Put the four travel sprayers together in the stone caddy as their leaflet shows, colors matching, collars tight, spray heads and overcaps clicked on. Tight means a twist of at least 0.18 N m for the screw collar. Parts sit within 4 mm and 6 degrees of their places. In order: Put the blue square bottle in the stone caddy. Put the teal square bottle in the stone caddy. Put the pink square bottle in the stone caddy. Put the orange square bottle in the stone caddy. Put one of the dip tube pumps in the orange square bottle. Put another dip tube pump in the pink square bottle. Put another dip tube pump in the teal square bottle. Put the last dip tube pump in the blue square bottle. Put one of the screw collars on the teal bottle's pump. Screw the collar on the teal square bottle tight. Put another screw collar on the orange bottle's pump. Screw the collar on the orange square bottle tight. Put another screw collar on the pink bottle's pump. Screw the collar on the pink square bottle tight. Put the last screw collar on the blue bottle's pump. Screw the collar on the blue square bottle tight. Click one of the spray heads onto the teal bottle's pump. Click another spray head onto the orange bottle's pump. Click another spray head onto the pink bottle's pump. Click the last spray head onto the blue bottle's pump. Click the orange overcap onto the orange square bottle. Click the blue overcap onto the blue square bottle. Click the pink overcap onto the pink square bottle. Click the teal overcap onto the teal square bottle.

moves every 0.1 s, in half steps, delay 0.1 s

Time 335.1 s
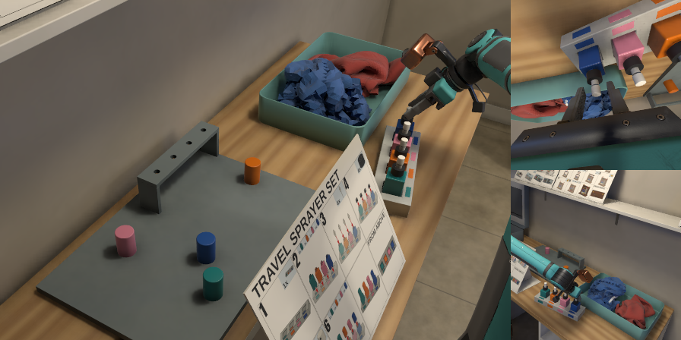C539 R604676528448582524457500410038

R496508498490500477500
R493522501480500454500
R493530501473500441500
R497530500471500439500
R505524496474500445500
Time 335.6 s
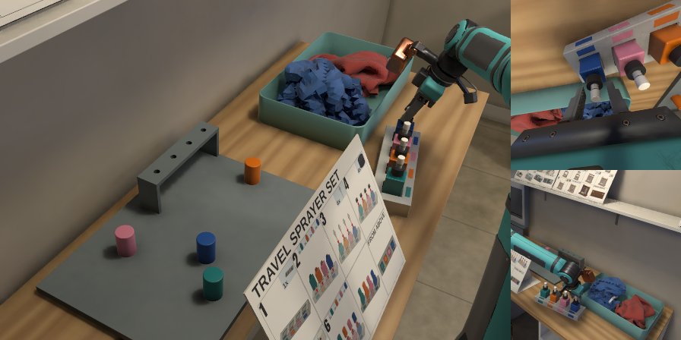C539 R602680528469594514457500410038

R507518496478500452500
R507510496484500463500
R506506494490500474483
R504502495494500485500
hold
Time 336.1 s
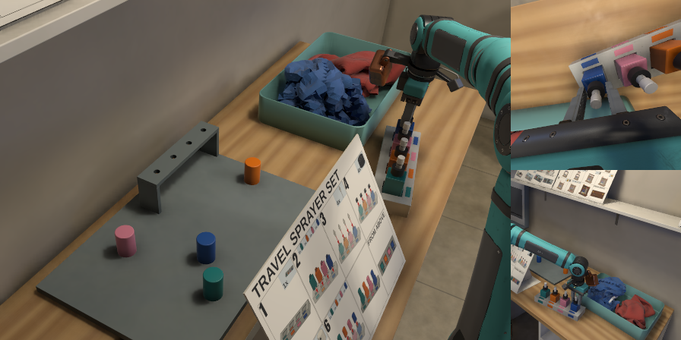C539 R604684528498600501457500410028

hold
R501500497500508500500
R501500497500544500500
R501500497500586500490
R501500497500600500500
